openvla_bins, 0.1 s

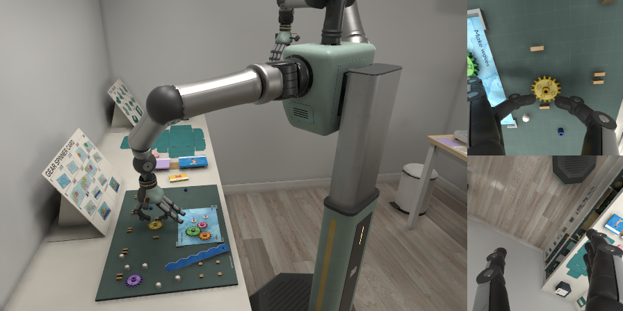R 261 -504 1686, -1 91 42, -72 28 -63, 126, tips 0 -75 145, 23 74 147, 0 74 147, -23 74 147. L -286 235 1159, 4 91 42, -100 3 4, 27, tips 0 23 129, 23 -100 131, 0 -21 131, -23 -101 131. Base. Camera 744, 1 -91 -42

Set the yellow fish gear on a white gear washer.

128 128 128 128 128 128 255 128 128 128 128 128 128 128 128 128 128 128 128 128 132 130 128 128 128 41 128 126 128 128 128 128 128 130 128 128 128 128 128 128 128
